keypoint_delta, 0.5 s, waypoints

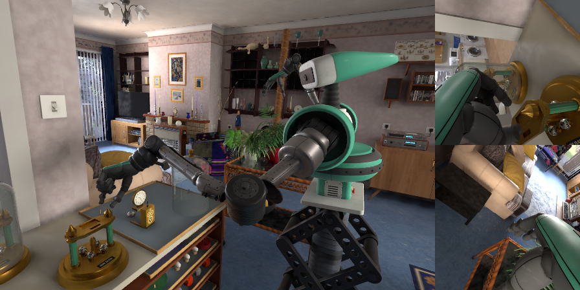R 326 10 1416, 1 100 1, -85 1 52, 96, tips 15 -12 123, 21 106 124, 4 106 125, -13 107 122, -28 104 102. L -321 341 670, -27 80 -54, 90 1 -43, 17, tips 15 -24 124, 15 -69 126, 6 -43 74, -10 -40 66, -22 -39 60. Base. Camera 1332, 1 22 97, 100 -4 0

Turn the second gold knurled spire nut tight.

R500500500t500500500 L464537538578438444562438409t500500500i500500500m500500500r499500500l500500500 B500500500
